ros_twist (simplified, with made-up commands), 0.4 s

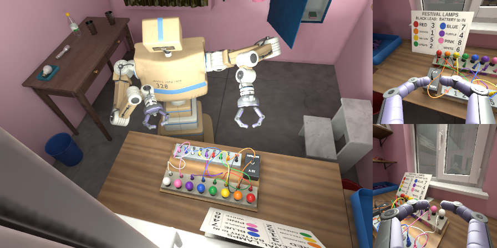R 506 -35 259, 95 30 0, 30 -95 -2, 20, tips 0 -19 130, 0 18 131. L 534 371 240, 84 0 -54, 1 -100 0, 17, tips 0 17 130, 0 -16 130. Base. Camera 1097 163 1048, -60 -7 -80, 1 99 -10

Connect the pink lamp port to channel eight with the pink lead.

finished: true
